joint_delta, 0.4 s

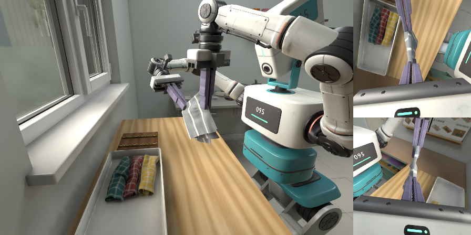R joints 128 35 -120 77 1 78 -82, 446 -40 285, -29 82 -49, 94 34 0, 3. L joints 140 17 -100 73 -44 106 -11, 408 69 317, 2 -5 -100, -94 -34 0, 4. Torso joints 212. Base. Camera 633 606 485, -22 -91 -34, -97 24 -1

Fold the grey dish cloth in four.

R500500500500500500500498 L500500500500500500499505 B500500500
